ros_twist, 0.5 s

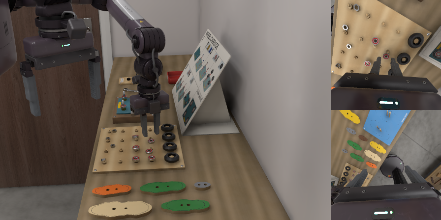R 373 -262 312, 0 0 -100, -74 -68 0, 110. L 485 156 41, 0 0 -100, 90 44 0, 28. Base. Camera 589 -914 571, -5 92 -39, 100 4 -2

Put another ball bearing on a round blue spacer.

right_twist: {linear: {x: 0.000, y: 0.000, z: 0.000}, angular: {x: 0.00, y: 0.00, z: 0.00}}
right_gripper: {position: 0.110}
left_twist: {linear: {x: 0.000, y: 0.003, z: -0.002}, angular: {x: 0.00, y: 0.00, z: 0.00}}
left_gripper: {position: 0.028}
cmd_vel: {linear: {x: 0.000, y: 0.000}, angular: {z: 0.000}}
